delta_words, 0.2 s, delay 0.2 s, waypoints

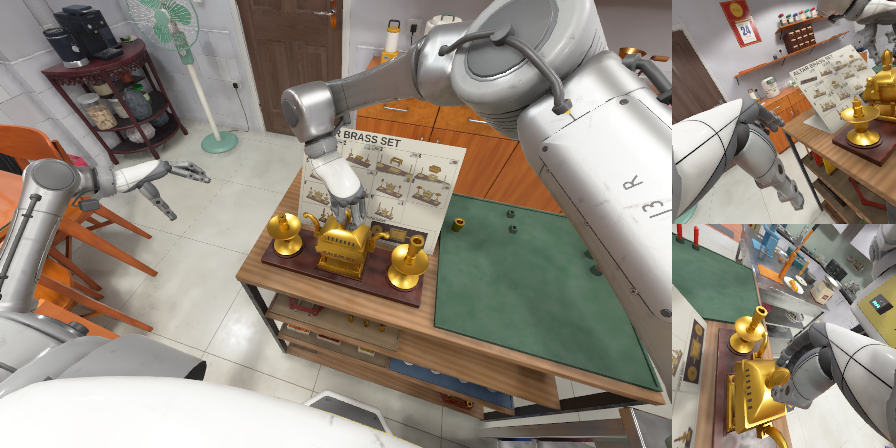R 22 444 386, -1 100 0, 59 1 -81, 31, tips 15 27 134, 25 75 135, 7 74 135, -11 43 71. L -371 475 473, 44 89 12, -55 38 -75, 104, tips 9 10 133, 25 -112 135, 6 -113 135, -11 -113 131. Base. Camera 652, 0 78 63, 100 0 0

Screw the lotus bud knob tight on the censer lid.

R right 0 ccw 29 tipright 1 close 1t500501500m500499500r500500500 L right 1 tipleft 1 B500500500
